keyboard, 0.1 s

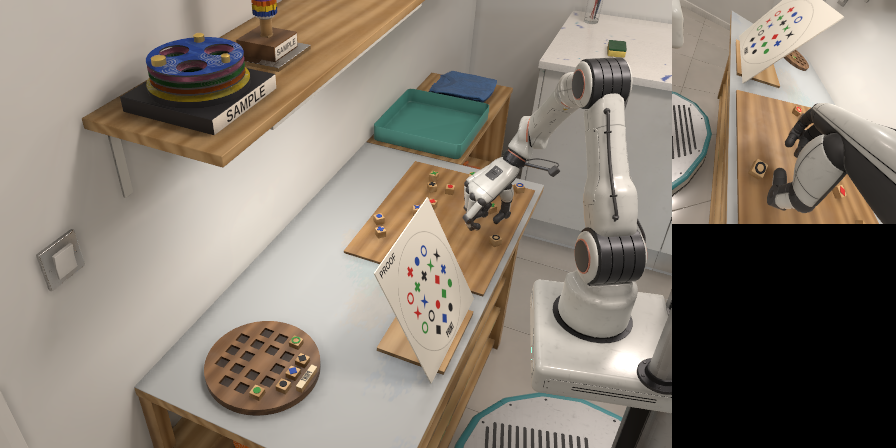R 402 1148 1508, -1 100 1, -89 -1 -45, 27, tips 24 33 154, 23 100 157, 9 62 105, -14 57 93, -30 56 84. Base. Camera 1971, -1 60 80, 100 2 0

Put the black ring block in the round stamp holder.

> d9 f5 s1 e1 x1
